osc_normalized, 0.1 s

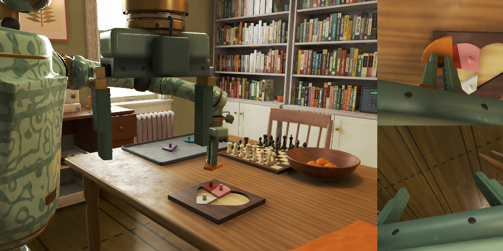R 444 -366 329, 0 -1 -100, 87 50 -1, 110. L 566 310 91, 0 0 -100, 49 -87 0, 10. Base. Camera 476 -729 420, 1 98 -20, 100 -1 1

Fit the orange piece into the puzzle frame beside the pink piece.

[0.000, 0.000, 0.000, 0.000, 0.000, 0.000, -1.00, 0.052, -0.088, -0.002, 0.000, -0.004, -0.112, 0.99, 0.000, 0.000, 0.000]
